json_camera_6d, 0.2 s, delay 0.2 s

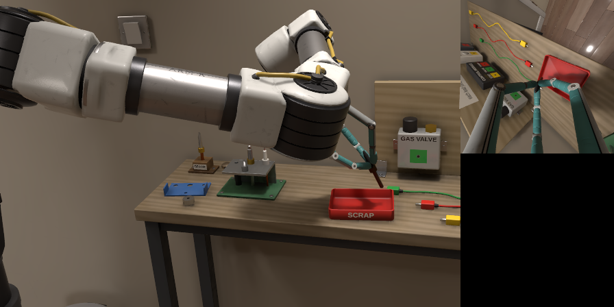R 282 15 1206, 65 69 32, -70 36 62, 5, tips 0 -7 199, 8 5 199, -10 5 199. Base. Camera 597, -10 -92 -37
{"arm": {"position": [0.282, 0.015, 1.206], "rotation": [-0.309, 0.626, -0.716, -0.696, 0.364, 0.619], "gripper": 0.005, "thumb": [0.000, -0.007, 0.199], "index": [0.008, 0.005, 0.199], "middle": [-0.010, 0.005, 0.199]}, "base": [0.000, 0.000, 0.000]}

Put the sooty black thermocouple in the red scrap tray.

{"arm": {"position": [0.283, 0.034, 1.215], "rotation": [-0.308, 0.627, -0.716, -0.696, 0.365, 0.619], "gripper": 0.000, "thumb": [0.000, -0.002, 0.197], "index": [0.001, 0.003, 0.196], "middle": [0.000, 0.000, 0.195]}, "base": [0.000, 0.000, 0.000]}
